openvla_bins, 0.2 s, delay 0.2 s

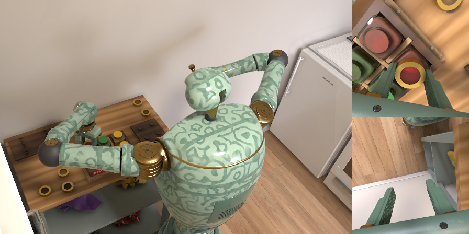R 133 -34 1804, -11 70 71, -85 30 -43, 53. L -381 120 1648, -10 69 72, -89 -38 24, 47. Base. Camera 2238, 10 -70 -71

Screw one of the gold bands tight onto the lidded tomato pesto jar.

128 128 128 128 128 128 122 128 128 128 120 181 184 85 128 128 128
